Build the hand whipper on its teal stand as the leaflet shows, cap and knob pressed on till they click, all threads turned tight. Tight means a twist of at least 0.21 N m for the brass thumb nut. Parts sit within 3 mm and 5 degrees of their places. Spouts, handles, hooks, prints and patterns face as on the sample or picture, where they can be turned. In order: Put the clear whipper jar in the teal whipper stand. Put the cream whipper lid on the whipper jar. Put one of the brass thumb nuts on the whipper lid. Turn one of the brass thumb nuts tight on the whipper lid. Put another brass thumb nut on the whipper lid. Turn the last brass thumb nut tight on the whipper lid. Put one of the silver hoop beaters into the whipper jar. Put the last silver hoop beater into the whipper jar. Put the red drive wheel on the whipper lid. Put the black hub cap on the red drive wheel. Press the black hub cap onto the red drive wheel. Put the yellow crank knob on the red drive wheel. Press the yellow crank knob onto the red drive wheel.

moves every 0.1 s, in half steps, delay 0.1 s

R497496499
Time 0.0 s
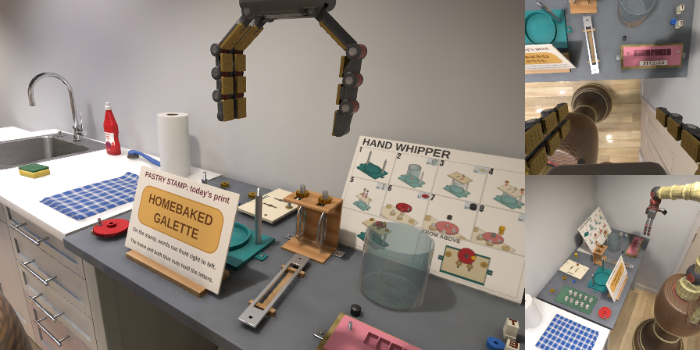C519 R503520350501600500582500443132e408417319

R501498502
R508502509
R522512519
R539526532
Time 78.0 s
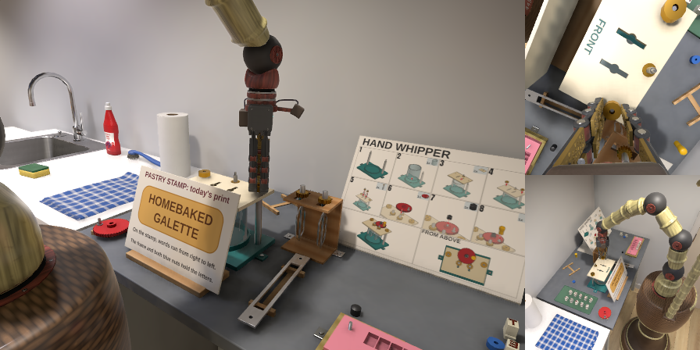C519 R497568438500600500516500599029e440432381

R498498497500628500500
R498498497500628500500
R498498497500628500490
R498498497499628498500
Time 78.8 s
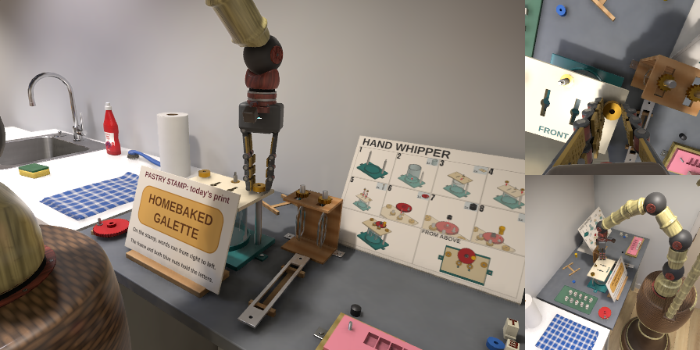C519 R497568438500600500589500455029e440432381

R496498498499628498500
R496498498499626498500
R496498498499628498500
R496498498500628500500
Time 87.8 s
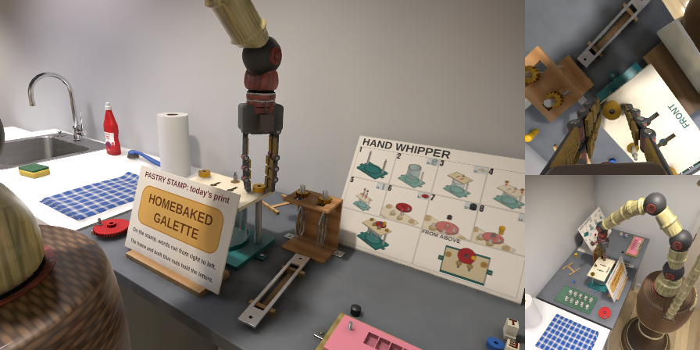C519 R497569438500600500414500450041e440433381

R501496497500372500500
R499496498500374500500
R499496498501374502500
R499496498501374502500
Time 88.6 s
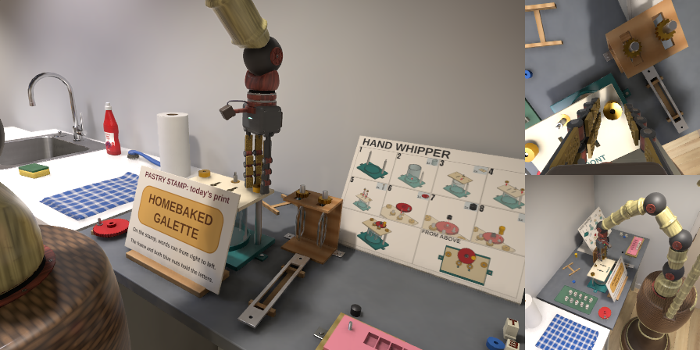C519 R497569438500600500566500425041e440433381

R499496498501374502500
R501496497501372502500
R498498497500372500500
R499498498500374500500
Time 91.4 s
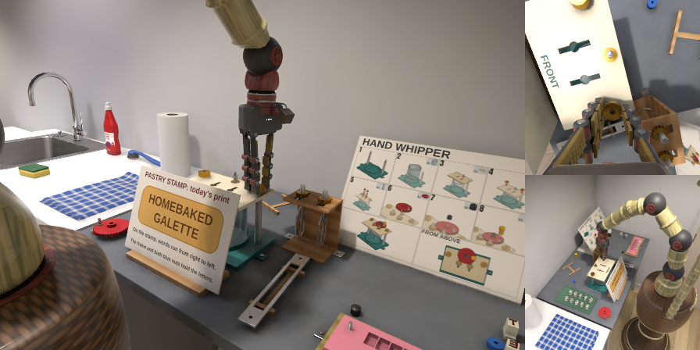C519 R497569438500600500582500558029e440433381

R499498496500628500500
R499498496499628498500
R498498497499626498500
R498498497499626498500
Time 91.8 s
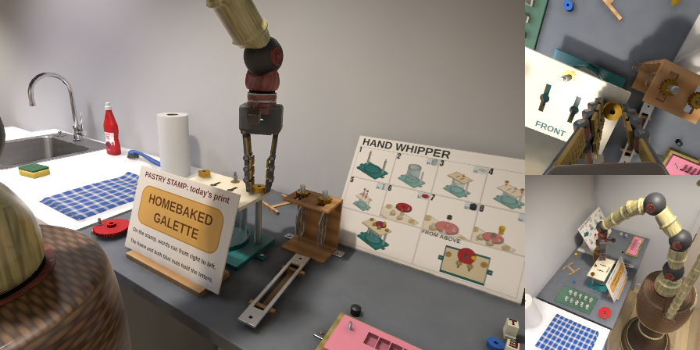C519 R497569438500600500593500463029e440433381

R498498497499628498500
R497498495499628498500
R497498495497626499500
R498498497497626499500
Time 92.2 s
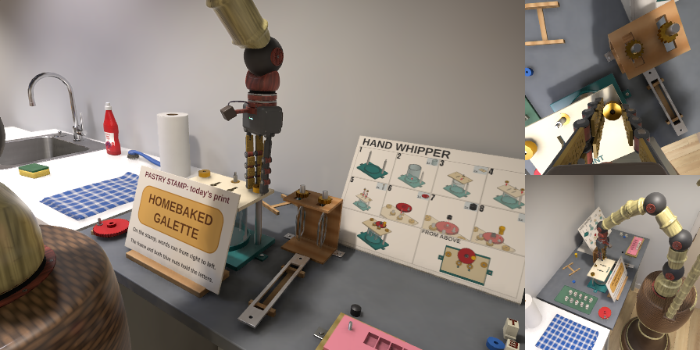C519 R497569438500600501531501405029e440433381

R496498498497628499500
R496498498497628499500
R496498498497626499500
R496498498498626501500
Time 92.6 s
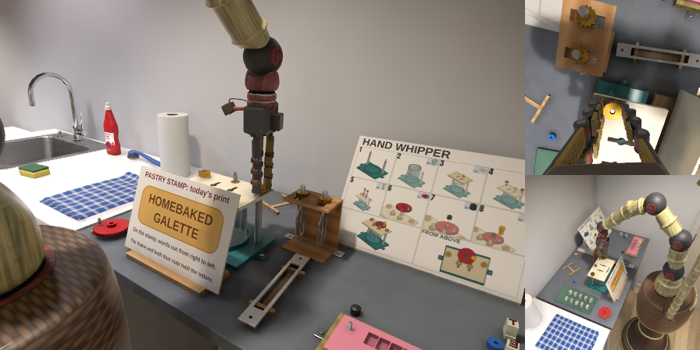C519 R497569438500600501446501416029e440433381

R496498498498628501500
R496498498498628501500
R497498499498628501500
R497498499500624500512
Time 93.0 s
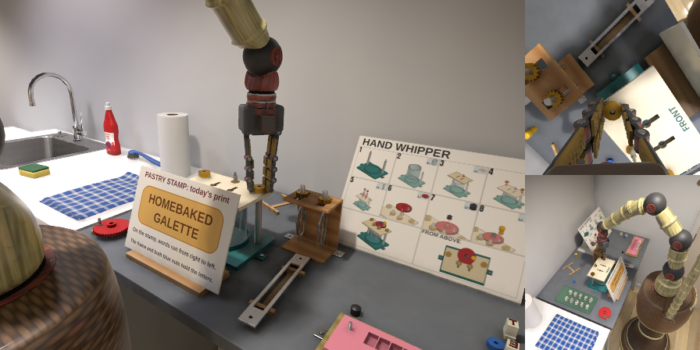C519 R497569437500600501401500488029e440433381

R497498499500604500500
R497498499500580500500
R497496499498546501500
R499496498498514501500
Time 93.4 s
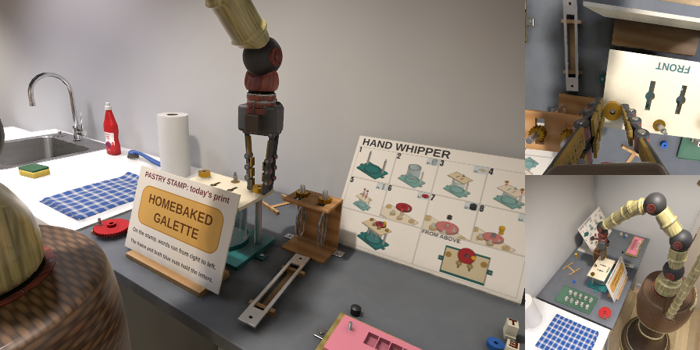C519 R497569438500600501414500552033e440433381

R501496497500478500500
R501498497500448500500
R499496498500418500500
R499496498500394500500
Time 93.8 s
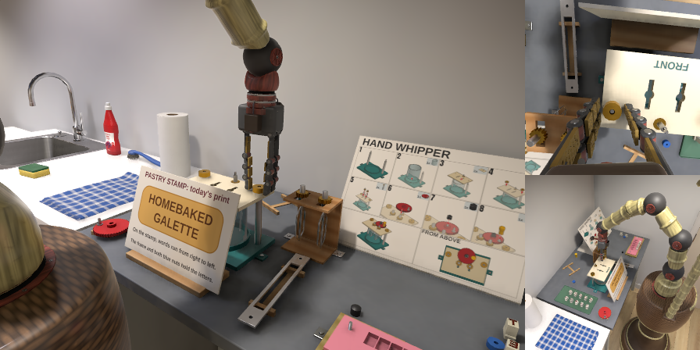C519 R497569438500600500406500534041e440433381

R499496498501382502500
R498498497501380502500
R501498497501382502500
R501498497501380502500
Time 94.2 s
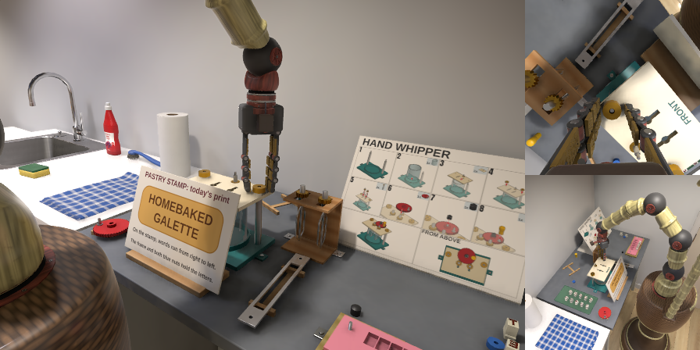C519 R497569438500600500406500465041e440433381

R501496497501380502500
R499496498501384502480
R498496497500402500500
R499496498502426499500
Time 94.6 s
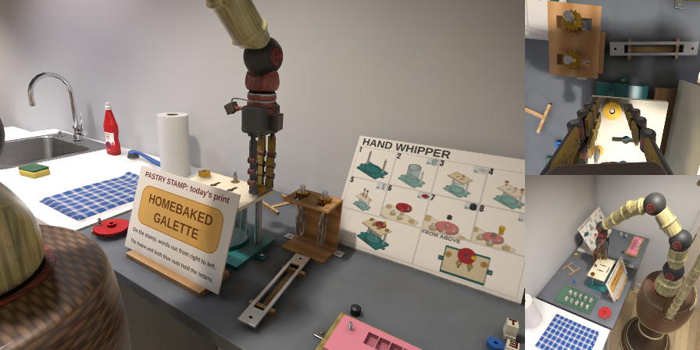C519 R497569438500600500470500405041e440433381

R499498498500460500500
R499498498500484500500
hold
hold
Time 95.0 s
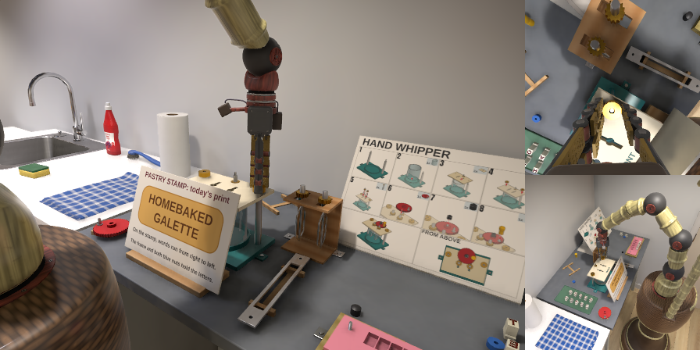C519 R497569437500600500495500400030e440433381

hold
hold
R499498498500522500500
R499498498500546500500
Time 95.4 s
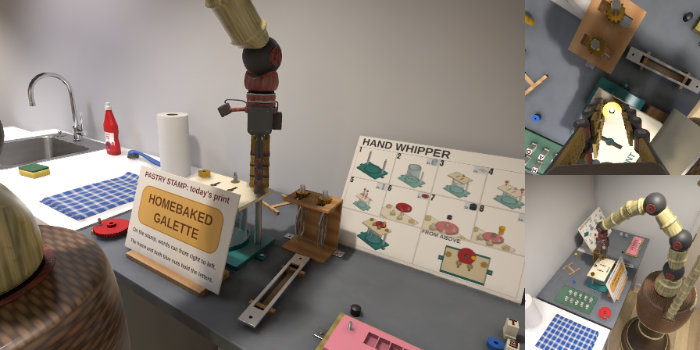C519 R497569437500600500496500400029e440433381

R499498498500574500500
R501498497500594500500
R501498497500608500500
R501498497499612498500
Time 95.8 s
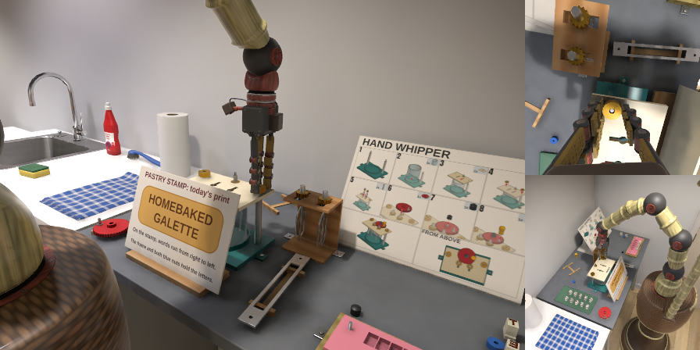C519 R497569438500600500444500417029e440433381

R501498497499612498500
R501498497499610498500
R501498497499612498500
R501498494499608498500
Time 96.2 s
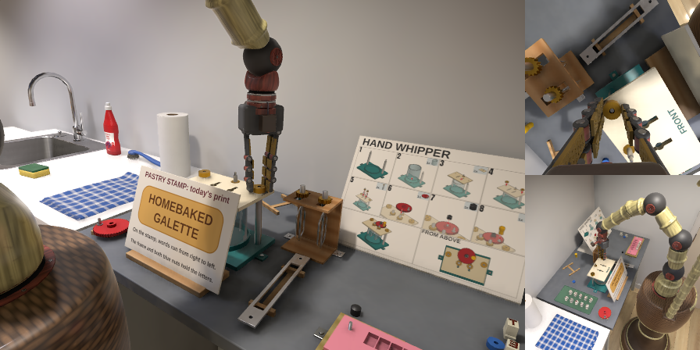C519 R497569438500600500402500479029e440433381

R500496493500590500500
R499496491500568500500
R498496494500540500500
hold
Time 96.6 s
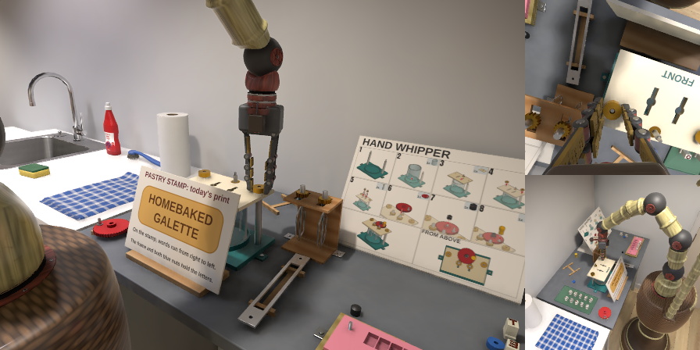C519 R497569438500600501405500530029e440433381

hold
hold
R501496497499502498512
hold
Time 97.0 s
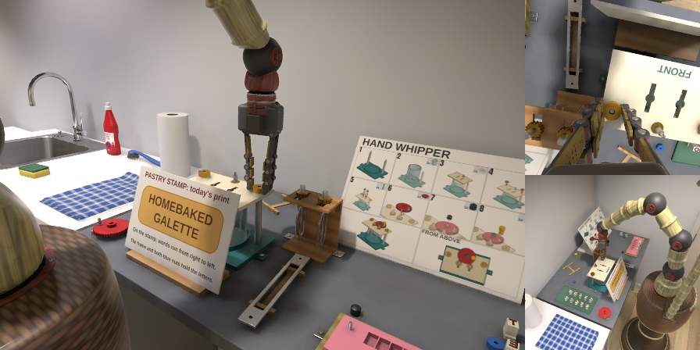C519 R497569438500600500407500537029e440433381

R501496497500500500500
hold
hold
hold
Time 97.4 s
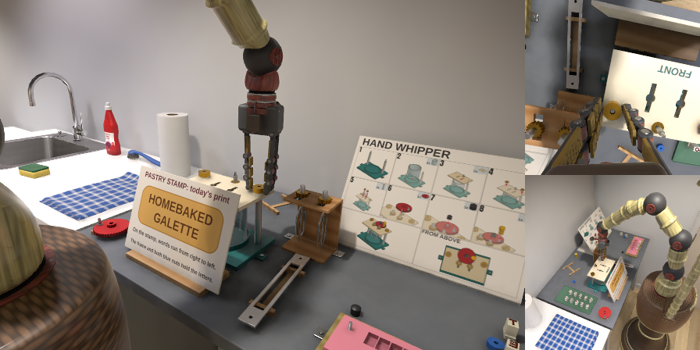C519 R497569437500600500407500537041e440433381

R499498498
hold
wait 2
R499488498
R501476497500498500500
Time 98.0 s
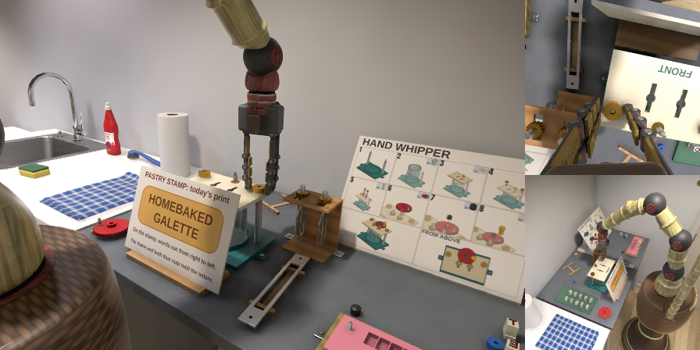C519 R497569437500600500407500537041e440433381

R511458498500490500500
R525448495500474500488
R553448493500448500500
R574462488500424500500
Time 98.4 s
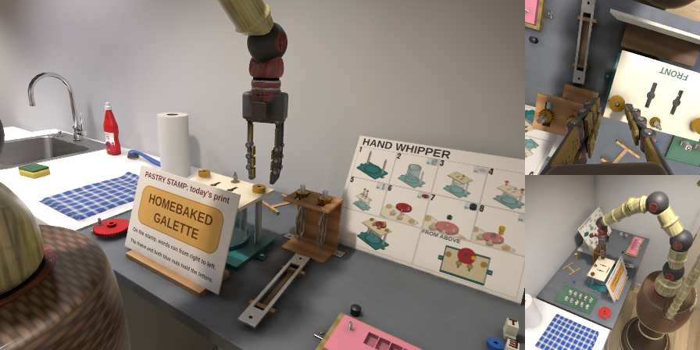C519 R502560437500600500402500519041e440431379

R593476487501408502500
R597486487500402500500
R597494487500402500500
R590498487500406500500
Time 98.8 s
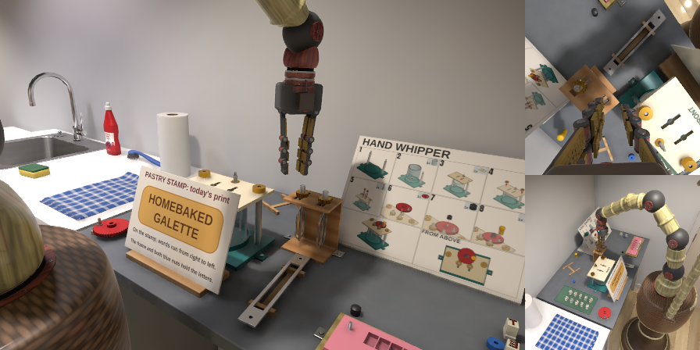C519 R521557435499600500410500456029e450435380

R574508488500418500500
R559514491501434497500
R534518493501458497500
R515516497501480497500
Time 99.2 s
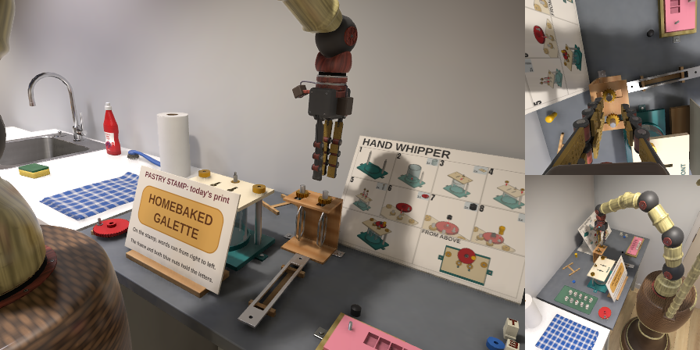C519 R534559433499600500438499422029e457439382

R502508499502492499500
hold
hold
hold
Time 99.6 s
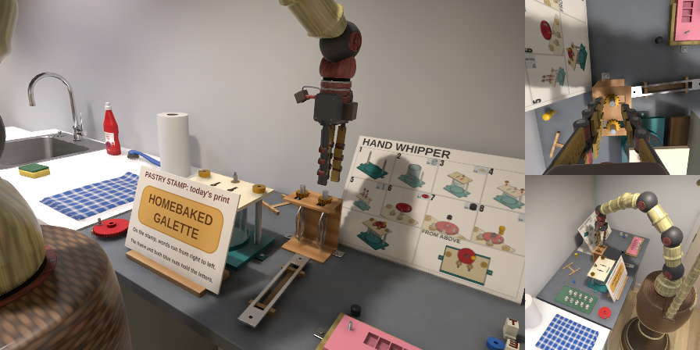C519 R535561433500600501443500418029e459440382

hold
hold
hold
R494496502
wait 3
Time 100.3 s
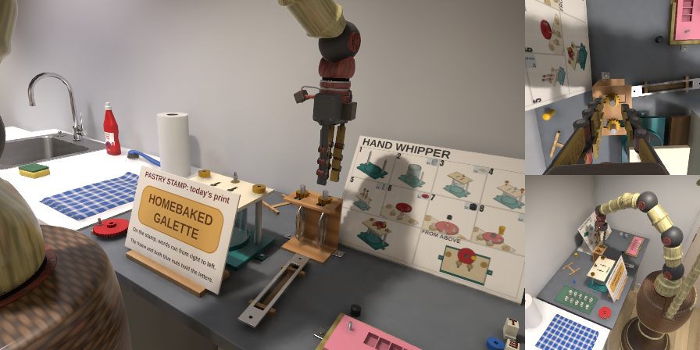C519 R535561433500600500443500418029e459440382

R498502497500502500500
R499510496
R501522494
R501528497
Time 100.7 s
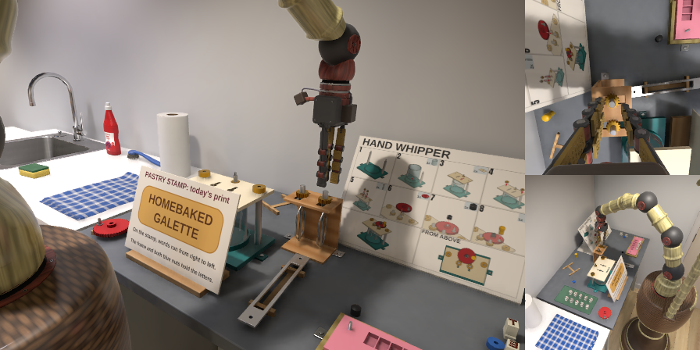C519 R535564433500600500442500419029e460441383

R499526498
R497520499499502498479
R497512499
R494510499500500500500
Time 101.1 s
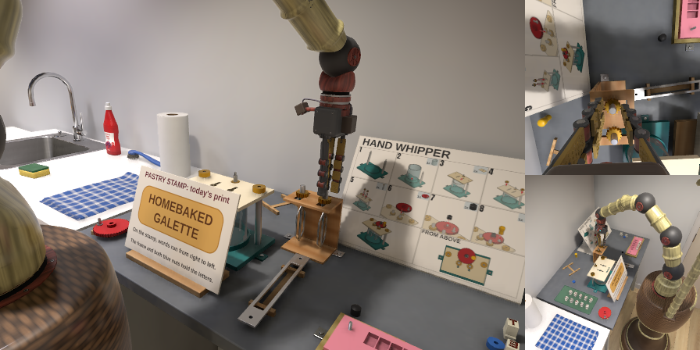C519 R536569433500600500441500419029e462443384

hold
hold
hold
hold
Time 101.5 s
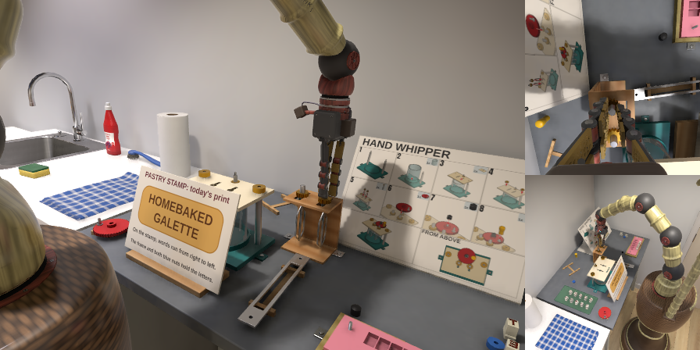C519 R535570433500600500442500419012e462444384

hold
R497486499
R497472499500500500495
R499444498
